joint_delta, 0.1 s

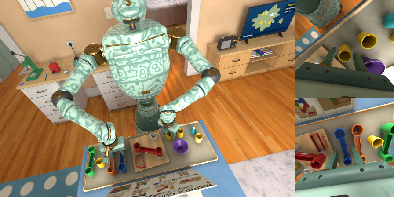R joints 78 38 -91 87 -132 94 21, 503 -218 103, 1 -1 -100, 2 -100 1, 41. L joints 73 22 -98 93 96 -91 53, 424 75 49, 0 1 -100, 75 66 0, 54. Torso joints 408. Base. Camera 883 -35 814, -72 4 -69, 18 98 -13

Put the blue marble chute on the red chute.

L498499500498496502498500
